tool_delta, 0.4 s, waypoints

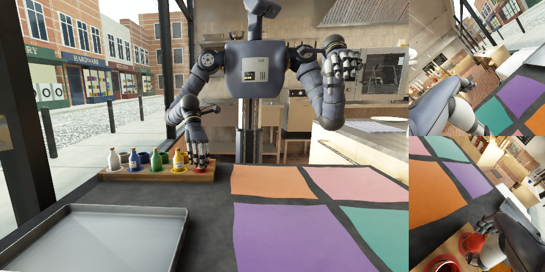R -15 259 714, 1 100 0, 24 0 -97, 48, tips 15 16 124, 21 79 126, 4 78 125, -12 79 122, -28 81 109. L 386 3 642, -14 91 -40, 30 42 86, 96, tips 15 12 123, 21 -106 124, 4 -106 125, -13 -107 122, -28 -104 102. Base. Camera 325, -1 23 97, 100 2 0

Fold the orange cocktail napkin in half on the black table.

R500500484500500500501t500500500i500500500m500500500r500500500l500500500 L504508515495500500500t500497501i500501500m500501500r500504500l500503502
